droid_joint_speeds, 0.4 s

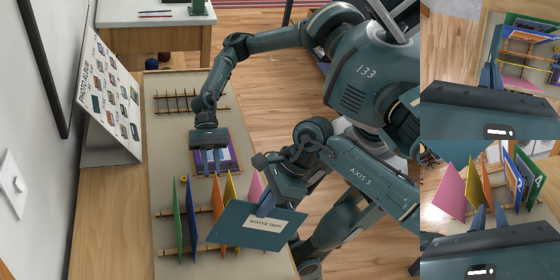R joints 63 32 -80 90 -64 33 -57, 488 52 109, 9 90 -43, 100 -9 1, 20. L joints 99 66 -85 123 78 -91 -131, 447 283 235, 39 9 -92, -9 -99 -14, 3. Torso joints 420. Base. Camera 698 691 884, -21 -69 -70, -97 25 5

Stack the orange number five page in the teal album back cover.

[-0.02, -0.22, -0.05, -0.18, -0.07, -0.08, 0.01, 0.81, 0.00, 0.00, 0.00, 0.00, 0.00, 0.00, 0.00, 1.00, 0.000, 0.000, 0.000, 0.000]
